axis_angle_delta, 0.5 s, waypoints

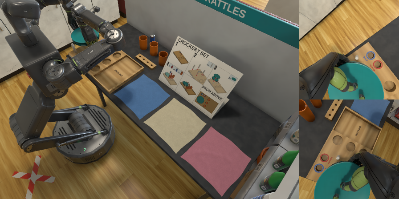R 357 92 969, 14 62 -77, -2 -78 -63, 66, tips 15 6 125, 21 88 125, 5 88 125, -12 88 121, -27 90 109. L 359 201 970, 12 -63 -77, 0 -77 64, 66, tips 15 -6 125, 21 -88 125, 4 -88 125, -12 -88 122, -28 -90 109. Base. Camera -18 -945 1753, 37 44 -82, 77 -64 0

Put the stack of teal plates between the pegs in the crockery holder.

right position: -0.9 0.2 -2.5; rotation: 0.18 0.90 -0.40 0.3; gripper: 6.5; thumb: 0.0 0.0 0.0; index: 0.0 0.0 0.0; middle: -0.1 -0.2 0.0; ring: -0.1 -0.1 0.0; little: 0.0 -0.1 0.1
left position: -1.0 0.0 -2.5; rotation: -0.42 0.86 -0.28 0.3; gripper: 6.5; thumb: 0.0 0.1 0.0; index: 0.0 0.1 -0.1; middle: -0.1 0.1 0.1; ring: 0.0 0.4 0.0; little: 0.0 0.1 0.1
base: 0.0 0.0 0.0
